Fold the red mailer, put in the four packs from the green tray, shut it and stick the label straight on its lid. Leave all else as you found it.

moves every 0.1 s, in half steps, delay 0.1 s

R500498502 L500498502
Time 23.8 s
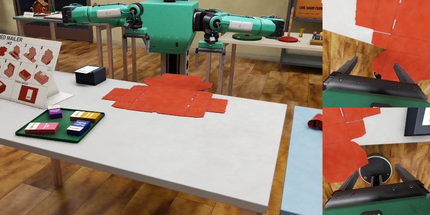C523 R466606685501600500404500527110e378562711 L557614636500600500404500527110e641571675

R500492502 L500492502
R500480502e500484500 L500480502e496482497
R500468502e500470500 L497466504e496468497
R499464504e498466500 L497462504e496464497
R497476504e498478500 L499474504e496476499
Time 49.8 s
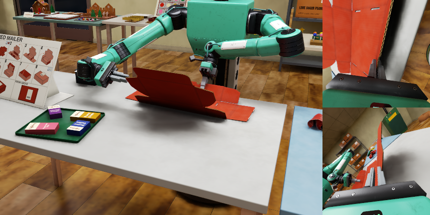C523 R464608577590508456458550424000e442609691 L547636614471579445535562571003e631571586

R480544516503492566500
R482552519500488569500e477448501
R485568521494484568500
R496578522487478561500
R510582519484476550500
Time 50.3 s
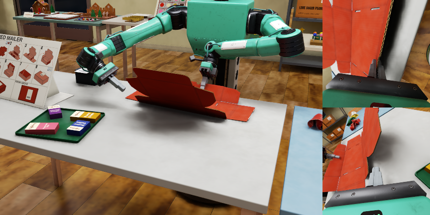C523 R459625582572560465446516417000e436598693 L547636614471579445535562571002e631571586

R524572511484476538500
R541548500491484523500
R555524491496494509500
R557506500
R552498517e496502509
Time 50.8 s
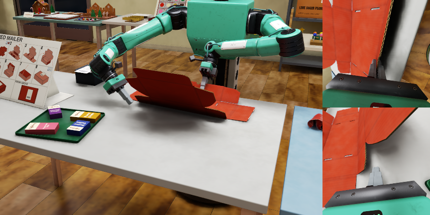C523 R468637582564570467455500411000e437601693 L547636614471579445534562571002e631571586

R544488536
R539482547
R545480548
R548478543
R550464533
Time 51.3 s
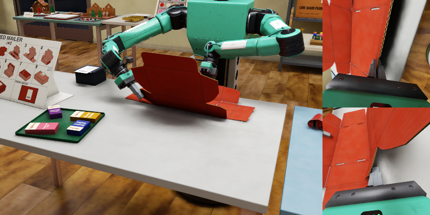C523 R480632592563570467454500411000e433601702 L547636614471579446534561571003e631571586

R552464527
R554466515 L502498500
R549472510e500490490
R523482529
R488490557
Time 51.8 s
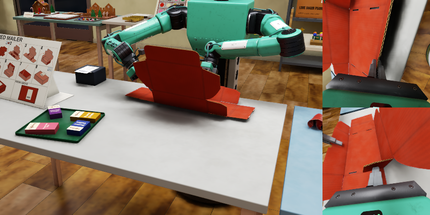C523 R491626596563570467454500411000e432599703 L547636614471579446534562571002e632571586

R458498585
R448504602
R461512608
R486516609e482478605
R516522611e488472600
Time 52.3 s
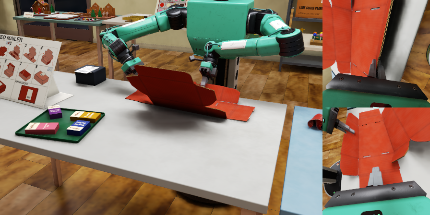C523 R482627620563570467454500411000e426596726 L547636614472579445534562571002e631571586

R536524612e493470594
R549526610e499472585
R552526603e501470576
R555524579
R555520548
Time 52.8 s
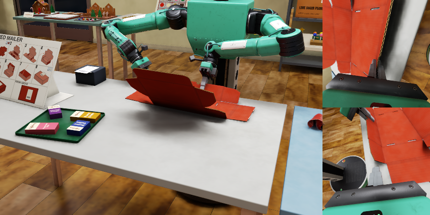C523 R492634648563570467454500411000e424587750 L547636614472579445534562571002e631571586

R555516511
R549510481
R533502460
R512496449
R495488446
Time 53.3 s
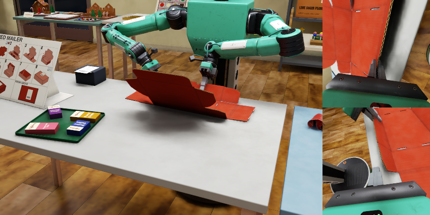C523 R503637644563570468455500411000e425593744 L547636614472579445534562571002e631571586

R487480444
R491472445
R497466444
R507464444e504506440
R517464448
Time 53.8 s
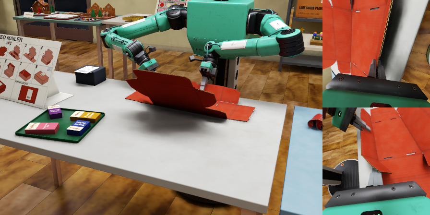C523 R501631631564570468455500411000e425597734 L547636614472579445534562571002e631571586

R522468453
R519474459500500500516
R480480469
R435486478500500500532
R399492485
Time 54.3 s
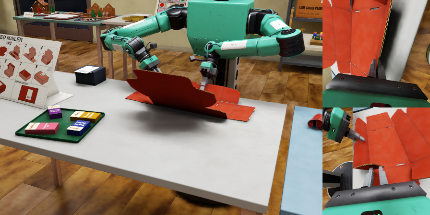C523 R498624620564570468455501411035e426597722 L547636614472579445534562571003e631571586

R382496486498500500519
R379498483
R382498480498500500526e497492505
R389502473498500498500e499492485
R395504466498502498531 L502498500
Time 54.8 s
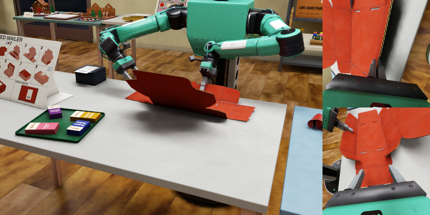C523 R469624616565569467455500411080e425595726 L547636614472579445534562571002e631571586

R404508462499502496500 L502490500503500505500
R414514464497500495510 L504480501504500509500
R443530470497500495500 L504472501506502511500
R471542480497500495500 L506466501505502513500e535484501
R494544489 L504468501505500513500
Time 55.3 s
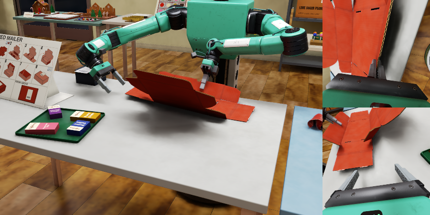C523 R448629607568565466455500411110e427597718 L547632614467579448531561573002e635570585

R505534495498502498500 L504474501506500511500
R506520499 L502486500
R504506501498500500500 L502494500501500504500
hold
hold
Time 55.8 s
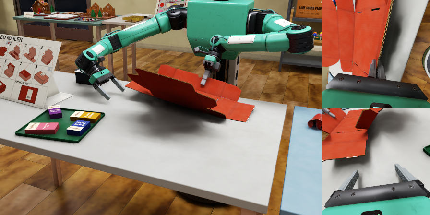C523 R447636606569563465455500411110e428601717 L548628614463578450527561574002e640568585

R515496495
R530496486499500496500
R550498476498502491500e509510475
R564500468501504486500 L502500500
R568490467502506482500 L502508500500500500500
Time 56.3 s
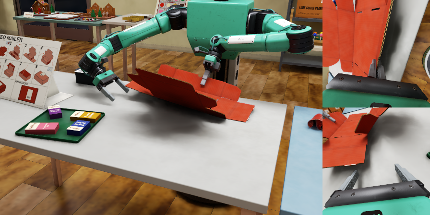C523 R456636601572559464454502411110e430603713 L548628614462578450527561574002e640568586

R566480467502506478500 L502516502497500495500
R560468467505506476500 L500526502496500491500
R560464467509504475500 L499530504495500487500
R560466465514500474500e521508447 L499528504495500487500
R563470464518496473500e527506436 L499522504496502489500
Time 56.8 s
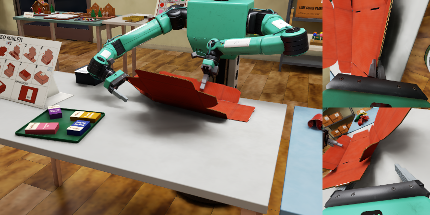C523 R472629592582545465453518414110e435607704 L547634614469579446531562572003e633571585

R563476464520492473500e533506429 L500512502502504490500
R562482466517488477500 L500504502510504492500
R556486475511484484500 L498498498520504490500
R552490486509482488500 L499496494528504485500
R544490495506484491500 L497496493534502483500
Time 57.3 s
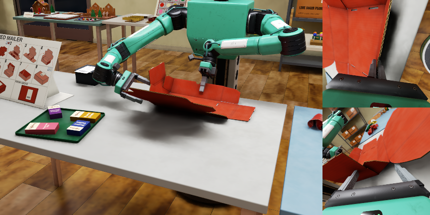C523 R485625585592533479467536413110e442608691 L547636613476585454536552577003e633570585

R540494502505488495500 L495494493538502483500e516484499
R531494508503492496500 L495494493538502483500
R523494515501494496500 L495494493538504483500
R519490524499500494500 L497498493536502483500
R522488533498506491500 L495498493532502484500
